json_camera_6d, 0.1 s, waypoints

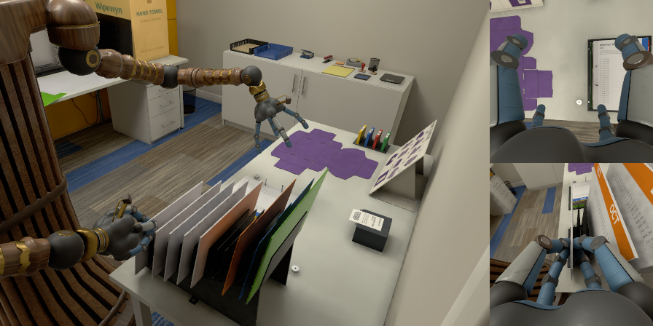R -282 183 992, 37 -1 93, 28 95 -11, 4, tips 0 -12 177, 12 1 177, 1 12 177, -11 -1 177. L 155 -106 1436, 46 84 30, 12 27 -95, 195, tips 0 110 179, 110 0 179, 0 -110 179, -110 0 179. Base. Camera 896, 6 -85 -53
{"right": {"position": [-0.282, 0.183, 0.992], "rotation": [0.886, -0.298, -0.356, 0.279, 0.955, -0.106], "gripper": 0.004, "thumb": [0.000, -0.012, 0.177], "index": [0.012, 0.001, 0.177], "middle": [0.001, 0.012, 0.177], "ring": [-0.011, -0.001, 0.177]}, "left": {"position": [0.155, -0.106, 1.436], "rotation": [0.882, -0.471, -0.022, 0.123, 0.274, -0.954], "gripper": 0.195, "thumb": [0.000, 0.110, 0.179], "index": [0.110, 0.000, 0.179], "middle": [0.000, -0.110, 0.179], "ring": [-0.110, 0.000, 0.179]}, "base": [0.000, 0.000, 0.000]}

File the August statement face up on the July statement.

{"right": {"position": [-0.281, 0.180, 0.990], "rotation": [0.881, -0.312, -0.357, 0.291, 0.950, -0.113], "gripper": 0.000, "thumb": [0.000, 0.009, 0.162], "index": [-0.019, -0.001, 0.153], "middle": [-0.001, -0.020, 0.153], "ring": [0.020, 0.001, 0.153]}, "left": {"position": [0.155, -0.106, 1.435], "rotation": [0.882, -0.471, -0.022, 0.123, 0.274, -0.954], "gripper": 0.195, "thumb": [0.000, 0.110, 0.179], "index": [0.110, 0.000, 0.179], "middle": [0.000, -0.110, 0.179], "ring": [-0.110, 0.000, 0.179]}, "base": [0.000, 0.001, 0.000]}
